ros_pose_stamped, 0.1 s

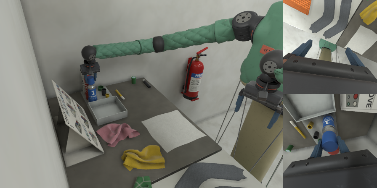R 862 -693 197, -2 -26 -97, 100 -5 -1, 46. L 519 168 384, 0 0 -100, 18 -98 0, 110. Base. Camera 1175 442 838, -44 -71 -55, -86 51 3
right_pose: {position: {x: 0.8623, y: -0.6928, z: 0.1973}, orientation: {x: 0.718, y: 0.684, z: -0.096, w: 0.087}}
right_gripper: {position: 0.0456}
left_pose: {position: {x: 0.5187, y: 0.1678, z: 0.3841}, orientation: {x: -0.996, y: -0.088, z: -0.001, w: 0.001}}
left_gripper: {position: 0.1100}
base: {forward: 0.0000, left: 0.0000, turn_left: 0.000}

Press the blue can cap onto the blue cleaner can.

right_pose: {position: {x: 0.8619, y: -0.6925, z: 0.1821}, orientation: {x: 0.718, y: 0.684, z: -0.096, w: 0.088}}
right_gripper: {position: 0.0361}
left_pose: {position: {x: 0.5184, y: 0.1676, z: 0.3843}, orientation: {x: -0.996, y: -0.088, z: -0.001, w: 0.001}}
